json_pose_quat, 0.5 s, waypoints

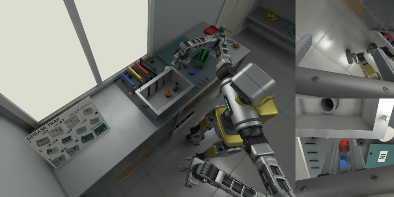R 266 -422 205, 0 0 -100, 77 -64 0, 17. L 382 291 263, 24 -19 -95, -43 -90 7, 110. Base. Camera 596 416 1219, -6 -51 -86, -100 9 1
{"right": {"position": [0.266, -0.422, 0.205], "rotation": [0.001, 0.905, 0.425, -0.002], "gripper": 0.017}, "left": {"position": [0.382, 0.291, 0.263], "rotation": [0.068, 0.964, -0.213, 0.142], "gripper": 0.110}, "base": [0.000, 0.000, 0.000]}

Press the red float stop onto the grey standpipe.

{"right": {"position": [0.354, -0.308, 0.187], "rotation": [-0.001, 0.905, 0.425, 0.000], "gripper": 0.009}}
